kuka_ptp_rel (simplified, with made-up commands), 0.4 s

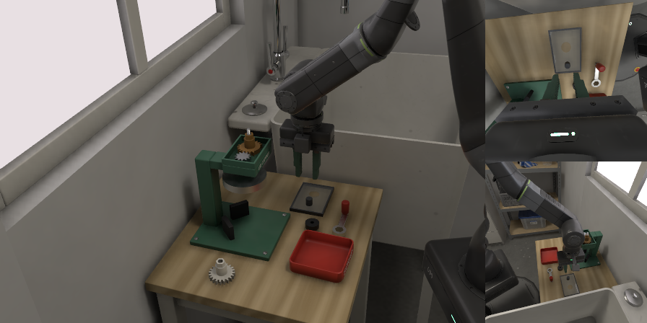R joints 33 33 97 -1 50 82, 388 -296 102, -1 -1 -100, -91 41 0, 28. Torso joints 344. Camera 544 700 761, -1 -85 -53, -100 5 -7

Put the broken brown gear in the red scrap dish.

PTP_REL {A1 -1.68, A2 -6.74, A3 -8.05, A4 0.74, A5 14.77, A6 1.14}
GRIP(42.4)
